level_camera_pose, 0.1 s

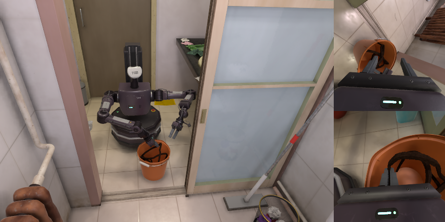R -28 1306 1377, 59 79 18, 16 10 -98, 4. L 90 1141 1307, -42 73 -54, -45 -69 -57, 66. Camera 1556, 2 56 83, 100 -4 0
R493827594559579518516510402004 L523785577458573446455431443066

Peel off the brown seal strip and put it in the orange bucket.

R493829594560579513506512401002 L523785577458573445455431443066
